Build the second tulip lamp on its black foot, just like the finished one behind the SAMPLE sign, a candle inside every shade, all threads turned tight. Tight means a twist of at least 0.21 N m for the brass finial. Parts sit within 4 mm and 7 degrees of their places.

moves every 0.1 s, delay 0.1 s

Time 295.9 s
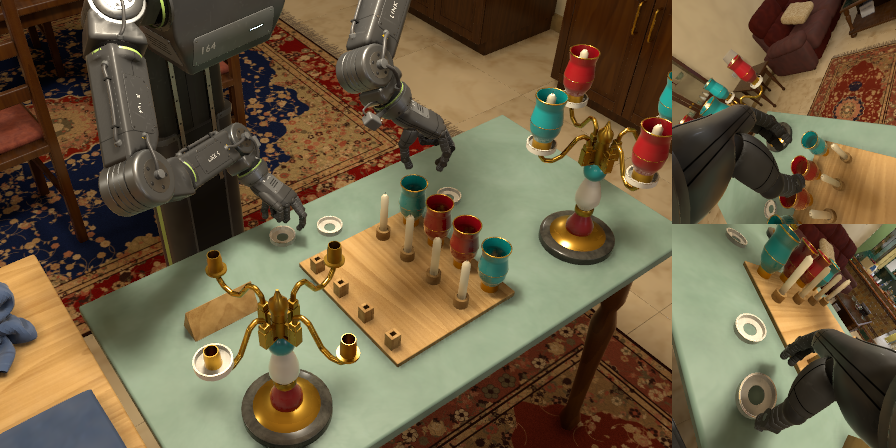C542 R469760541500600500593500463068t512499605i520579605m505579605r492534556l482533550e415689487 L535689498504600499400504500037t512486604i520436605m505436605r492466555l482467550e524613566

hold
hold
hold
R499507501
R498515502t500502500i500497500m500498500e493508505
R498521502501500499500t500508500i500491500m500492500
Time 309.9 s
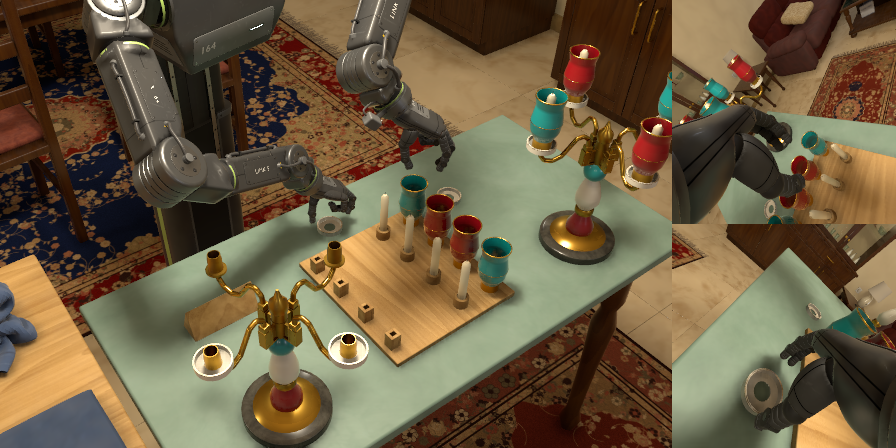C542 R494761549500600500590500544068t513499605i520580605m505579606r492533556l482533550e430684487 L535689498504600499400504500037t512486604i520436605m505436605r492466555l482467550e524613566

R499521501t500508500i500491500m500492500
R499521500t500511500i500488500m500489500
R499515500t500504500i500499500m500496500
Rt500505500i500498500m500498499r500500499l501500499
Rt500508500i500496500m500497499r500500498l501500498
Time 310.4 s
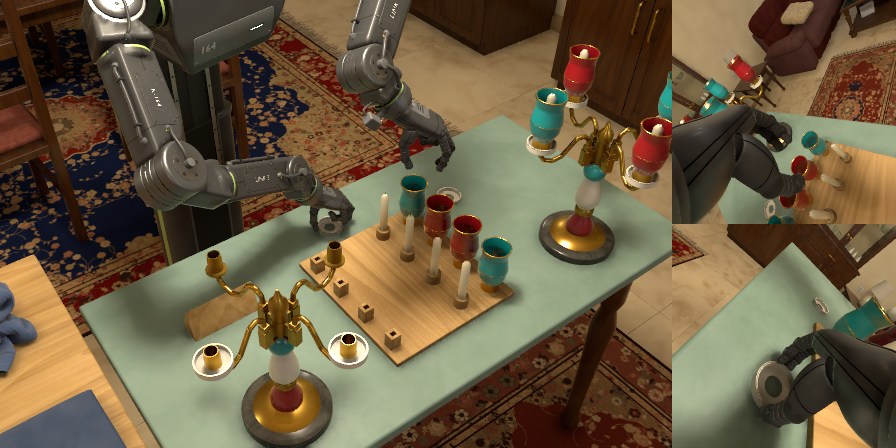C542 R494768549500600500590500544053t513506605i520572605m505572605r492533556l482533550e429688490 L535689498504600499400504500037t512486604i520436605m505436605r492466555l482467550e524613566

R500501501t500510499i500494500r500500497
Rt500511500i499494500m500495500l500500498
Rt501512499i499493500m500494500r500500497l500500498
Rt501513499m500493499
R500498501r500500498l501501498
R500489501r500500498
R500477501
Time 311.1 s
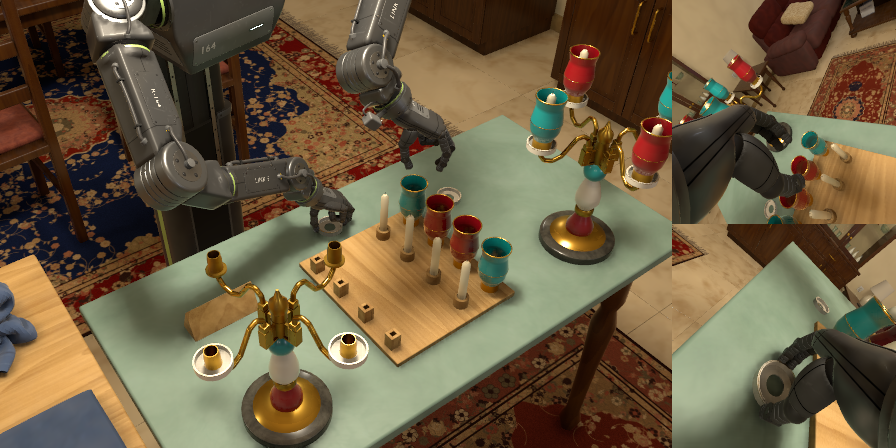C542 R494768549500600500590500544050t513508605i520570606m505570605r492533551l482534546e429688490 L535689498504600499400504500037t512486604i520436605m505436605r492466555l482467550e524613566

R500465500m500494499r500500498l500500498e504479486
R499456500e505473484
R499447500
R499438500
R497433495r500501499l500501499
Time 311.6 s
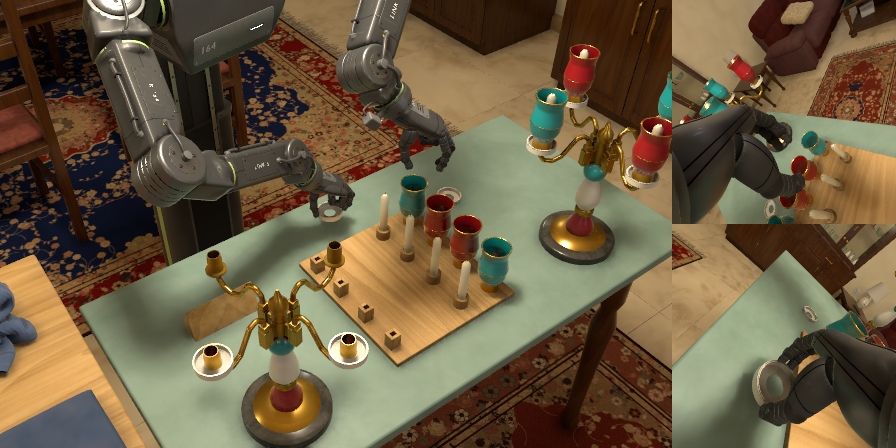C542 R494753549500600500590500544050t513508605i520570606m505571605r492533549l482534544e430678484 L535689498504600499400504500037t512486604i520436605m505436605r492466555l482467550e524613566

R493432487e496451476
R486438473
R480447460
R475457449r500501499
R472463444500500500500
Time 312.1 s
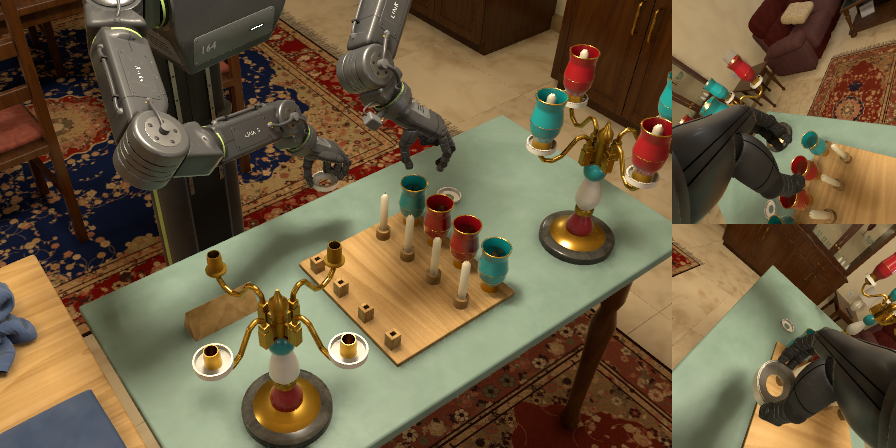C542 R490729540501600500590500544050t513508605i520570606m505571605r492534548l482535543e422659473 L535689498504600499400504500037t512486604i520436605m505436605r492466555l482467550e524613566

R471466441
R471468440e443447489
R472468439500500500500r499501500e443449496 Le500501500
R472468439e441461502
R472468439e438478507
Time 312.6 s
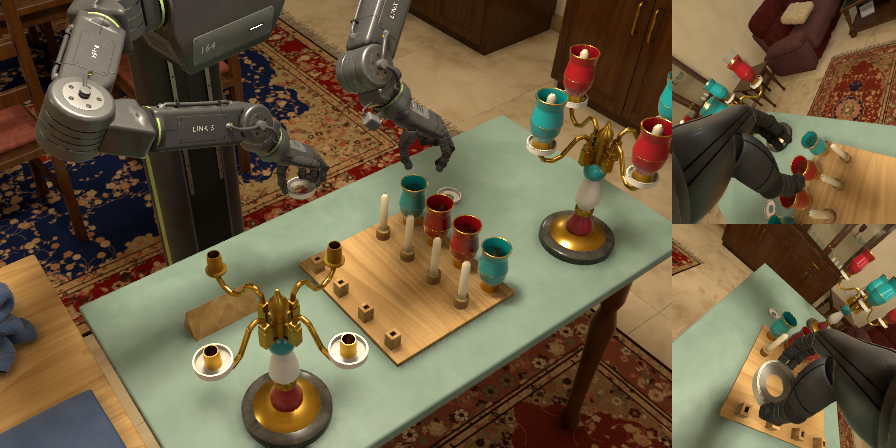C542 R479716516501600499590499544050t513508605i520570606m505571605r492535547l482535543e398640469 L535689498504600499400504500037t512486604i520436605m505436605r492466555l482467550e524613566

R472468439e438492511
R471469439499500500500e440497513
R471468439
R471468439
R471469439500500500500
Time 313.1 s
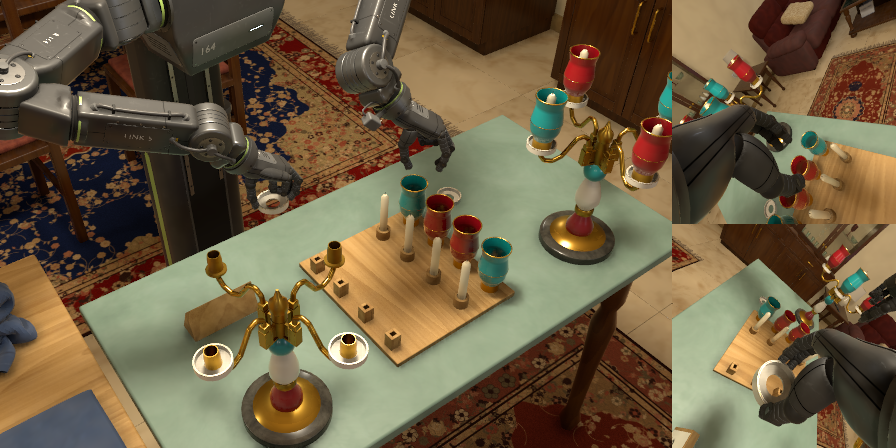C542 R468703492501600499590499544050t513508605i520570606m505571605r491536547l482535543e375638474 L535689498504600499400504500037t512486604i520436605m505436605r492466555l482467550e524613566

R471469439
R471468439
R471468439
R472470441499500499500
R475480448
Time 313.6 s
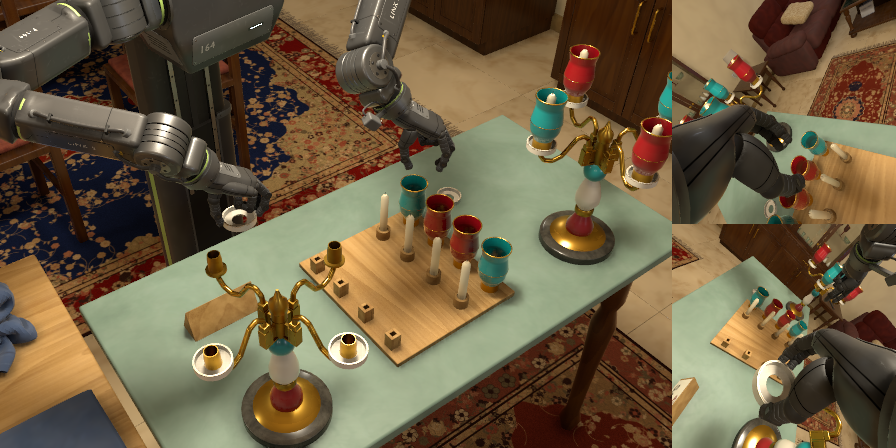C542 R457691468502600499590499544050t513508605i520570606m505571605r491536547l482535543e366638478 L535689498504600499400504500037t512486604i520436605m505436605r492466555l482467550e525613566

R480493458
R487508473
R493518486
R498516495
R499510499
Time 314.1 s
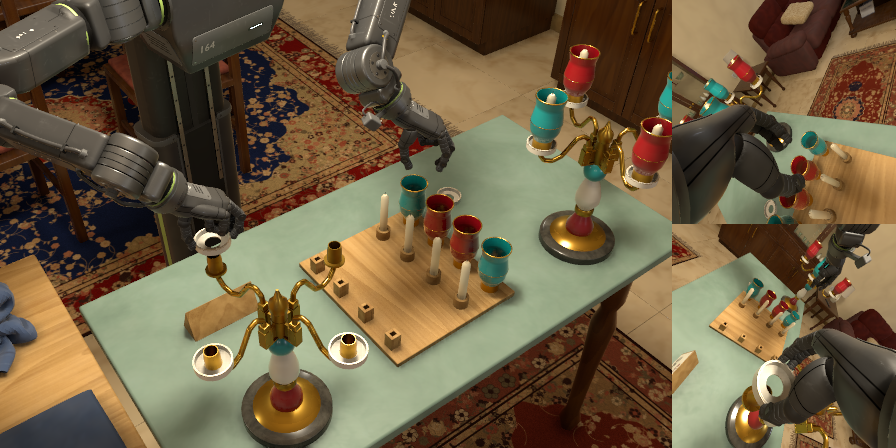C542 R450691454503600499590498544050t513508605i520570606m505571605r491536547l482535543e366639478 L535689498504600499400504500037t512486604i520436605m505436605r492466555l482467550e525613566

hold
hold
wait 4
R501499501
hold
hold
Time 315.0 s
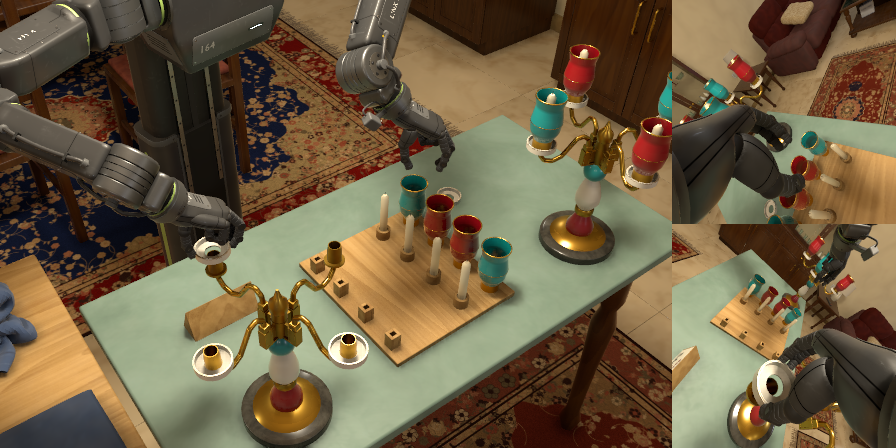C542 R450693453503600498590498544050t513508605i520570606m505571605r491536547l482535543e366639478 L535689498504600499400504500037t512486604i520436605m505436605r492466555l482467550e525613566

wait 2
R500500502500500501500
R500502502501500501500
R499505502
R500506502e505497499
R500506502
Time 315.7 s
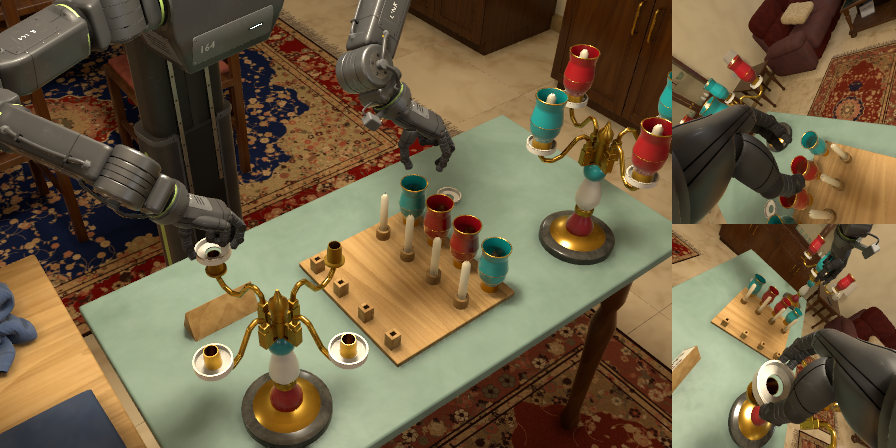C542 R450694453502600499590499544050t513508605i520570606m505571605r491536547l482535543e367639478 L535689498504600499400504500037t512486604i520436605m505436605r492466555l482467550e525613566

R500505502
R500506502
R500506501
R500507501
R500506501
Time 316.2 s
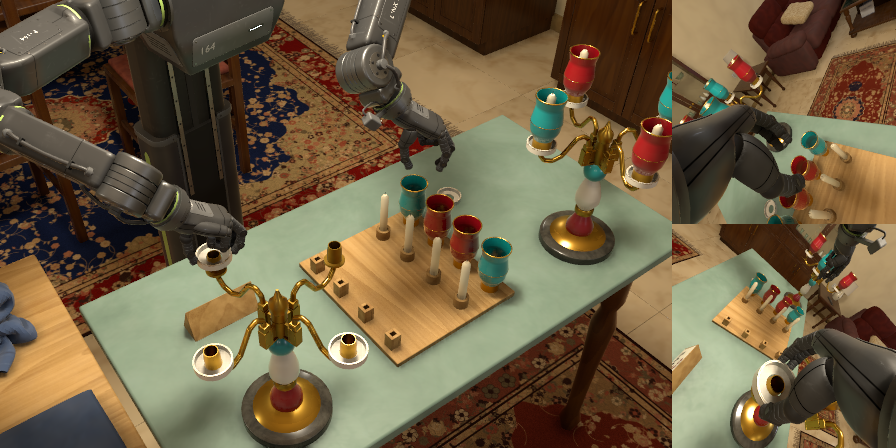C542 R451697453502600499590499544050t513508605i520570606m505571605r491536547l482535543e367639478 L535689498504600499400504500037t512486604i520436605m505436605r492466555l482467550e524613566

R500506502
R500506502
R500506502
R500506501
R500506501
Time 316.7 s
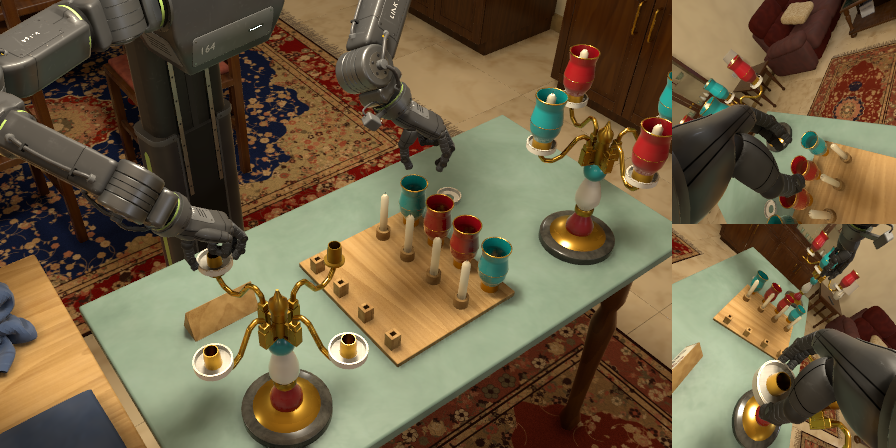C542 R451700453502600499590499544050t513508605i520570606m505571605r491536547l482535543e368640477 L535689498504600499400504500037t512486604i520436605m505436605r492466555l482467550e524613566

R500507502
R500505502
R500503502
hold
hold
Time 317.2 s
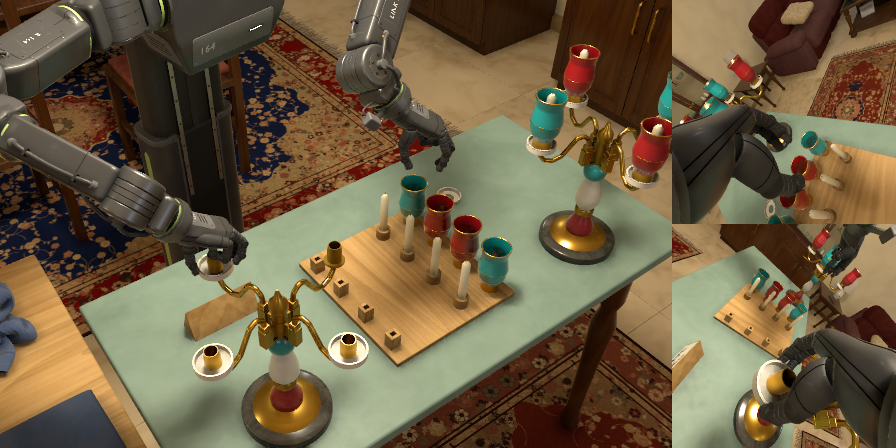C542 R451702453502600499590499544050t513508605i520570606m505571605r491536547l482535543e368640477 L535689498504600499400504500037t512486604i520436605m505436605r492466555l482467550e524613566

Rt500510500i500495500m500496500 L503505509500504500500t500503500i499497500m501497500
Rt500503500i500498500m500499500 L506511517500509500500t500509500i499491500m501491500
Rt500499500i500501500m500501500 L511519529500515500500t500514500i500486500m500486500
R500498502t500499500i500501500m500501500 L513524537500519500500t501513500i500488500m500488500e531502532
R500490502t500498500i500502500m500502500 L515528543501522501500e537508539
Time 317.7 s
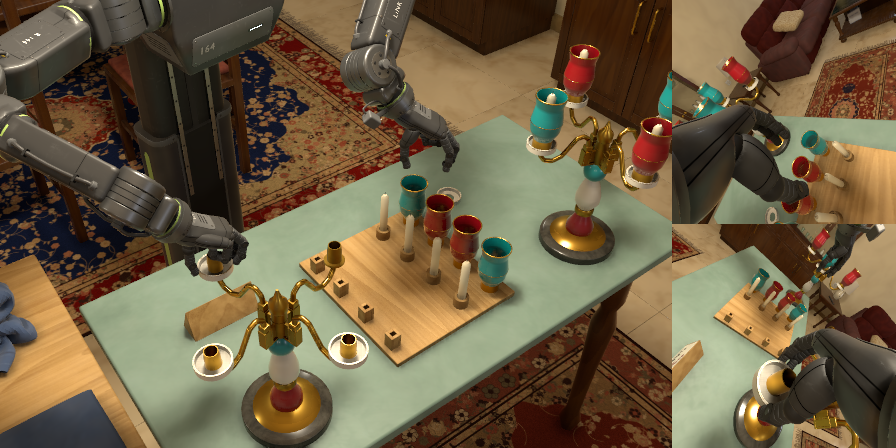C542 R451702453502600499590499544053t513506605i520571606m505572605r491536547l482535543e368640477 L538694505504600499401504513062t512498604i520423606m505423605r492466555l482467550e530612572

R500480502t500498500i500503500m500502500 L515529545501524501500e538512543
R500471502t500495500i500506500m500506500r500500501l500500501 L515531546501525501500e539519548
R500465502t500494500i500507500m500507500r500499504l501498502 L515531546501525501500e539527553
R500459505r500499503l500498504 L514531545500525501500e538535559
R502458512500501501500r500499505l500499503 L515531545500524501500e534540563
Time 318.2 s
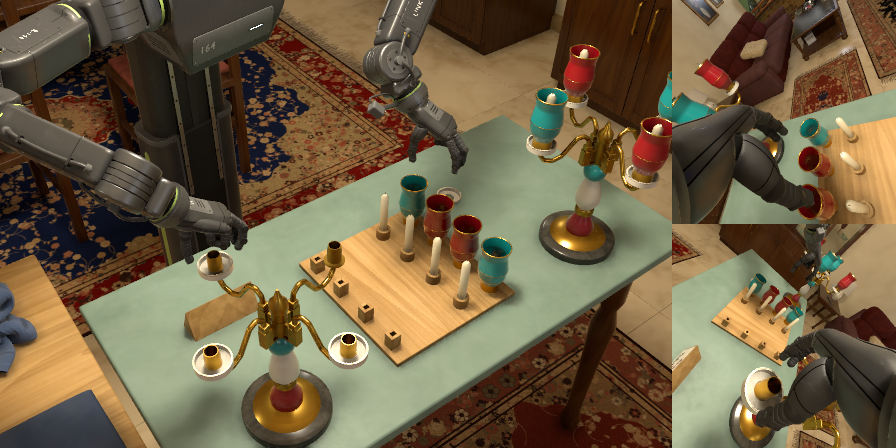C542 R451692454502600499590499544066t513500605i520579606m505579605r491535550l482533545e366638478 L544706522503600499411503545068t513501604i520420605m505421605r492466555l482467550e546620592

R503476527r500499504l500500502 L515531546500524501500e528542567
R505499541r500499504l500500501 L515531546500524500500e521543568
R505520552r500500502l500500501 L515531546500525500500e514542570
R506530557501501501500r500500502l500500501 L515531546500525500500e507540570
R506535558r500500501l501500501 L516531546500524500500e501535567
